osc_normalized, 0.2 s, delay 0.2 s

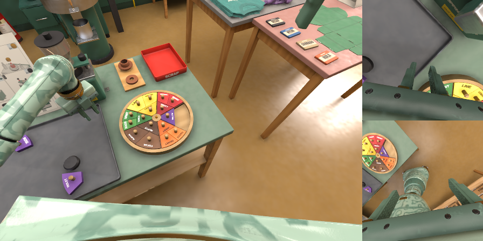R 362 -197 1285, 0 0 -100, 0 -100 0, 110. L 448 365 876, 1 -1 -100, 84 -54 1, 28. Base. Camera 122 5 1398, 53 4 -85, 8 -100 0

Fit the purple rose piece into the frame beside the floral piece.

[0.000, 0.000, 0.000, 0.000, 0.000, 0.000, -1.00, -0.132, 0.335, -0.001, -0.006, 0.006, 0.522, 0.49, 0.000, 0.000, 0.000]
